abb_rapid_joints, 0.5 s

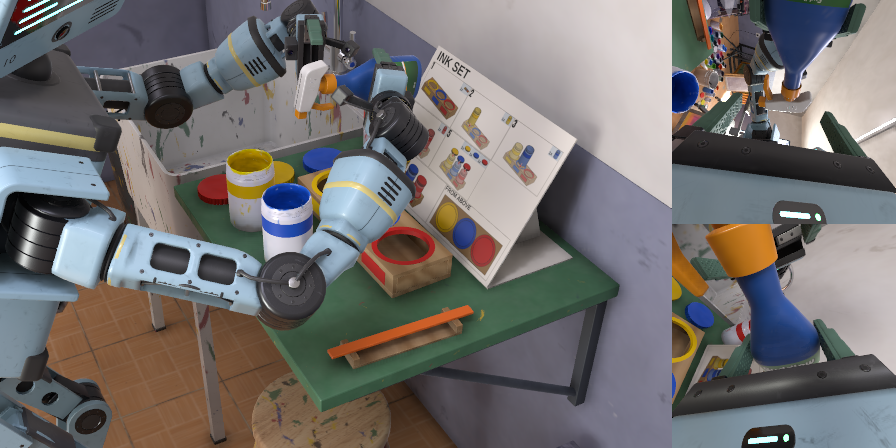R joints 91 32 -43 80 -61 48 -129, 657 -89 1169, 33 94 -5, 18 -2 98, 79. L joints 92 1 -21 57 112 -91 -146, 570 -36 1178, -35 -94 -2, 4 -3 100, 110. Torso joints 420. Base. Camera -45 -1295 1854, 38 72 -58, 89 -46 0
T_ROB_R: MoveAbsJ [91.3,32.2,-42.9,79.9,-61.0,47.7,-128.8], vmax, fine, tool0;
T_ROB_R: g_MoveTo 79.3;
T_ROB_L: MoveAbsJ [92.4,0.5,-21.2,57.2,112.4,-90.8,-146.5], vmax, fine, tool0;
T_ROB_L: g_MoveTo 110.0;
Set_torso [419.5];
Set_base [0.0,0.0,0.0];

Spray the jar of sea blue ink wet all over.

T_ROB_R: MoveAbsJ [91.8,31.6,-42.9,79.1,-61.1,48.0,-129.3], vmax, fine, tool0;
T_ROB_R: g_MoveTo 69.3;
T_ROB_L: MoveAbsJ [92.4,0.3,-20.4,56.5,112.3,-90.5,-149.1], vmax, fine, tool0;
